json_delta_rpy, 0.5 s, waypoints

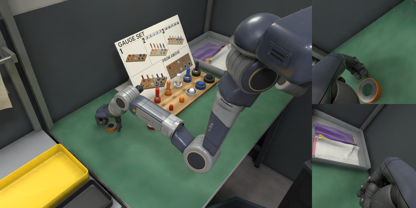R 450 -298 1092, 9 0 -100, 100 -4 9, 0, tips 21 44 80, 17 48 124, 6 43 74, -10 40 66, -22 39 60. L 441 514 862, 1 1 -100, -82 -58 -2, 62, tips 15 -8 124, 24 -85 125, 6 -85 125, -10 -40 66, -22 -40 59. Base. Camera -311 602 1602, 71 -27 -65, -36 -93 0

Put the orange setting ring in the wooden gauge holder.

{"right": {"position": {"x": 0.0, "y": -0.1, "z": 0.0}, "thumb": {"thumb_x": 0.1, "thumb_y": 0.0, "thumb_z": 0.6}, "index": {"index_x": -0.1, "index_y": 0.0, "index_z": 0.0}, "middle": {"middle_x": 0.0, "middle_y": 0.0, "middle_z": -0.1}, "ring": {"ring_x": -0.1, "ring_y": 0.2, "ring_z": 0.2}, "little": {"little_x": -0.7, "little_y": -0.2, "little_z": 0.6}}, "left": {"position": {"x": 2.0, "y": -1.1, "z": -4.4}, "grip": 0.54, "thumb": {"thumb_x": 0.0, "thumb_y": -5.0, "thumb_z": 0.0}, "index": {"index_x": 0.0, "index_y": 5.0, "index_z": 0.0}, "middle": {"middle_x": 0.0, "middle_y": 5.0, "middle_z": 0.0}, "ring": {"ring_x": 0.0, "ring_y": 0.0, "ring_z": -0.9}, "little": {"little_x": 0.2, "little_y": 0.0, "little_z": 0.1}}, "base": {"forward": 0.0, "left": -0.2, "turn_left": 0.0}}
